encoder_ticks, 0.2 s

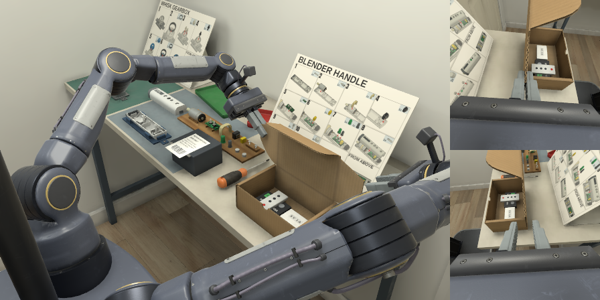R joints 21 55 20 44 19 88 80, 630 -198 196, 0 82 -57, 100 0 1, 26. L joints 23 57 31 52 9 78 83, 630 153 166, 1 -82 -58, -100 -1 0, 3. Torso joints 528. Base. Camera -49 -554 766, 50 66 -56, 78 -62 -3
2287,2676,2277,2552,2260,3046,2953,26,2312,2702,2406,2637,2148,2930,2997,3,528,0,0,2048

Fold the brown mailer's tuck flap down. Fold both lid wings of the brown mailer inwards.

2274,2681,2276,2589,2260,2999,2948,26,2315,2701,2408,2640,2150,2929,2994,3,528,0,0,2048
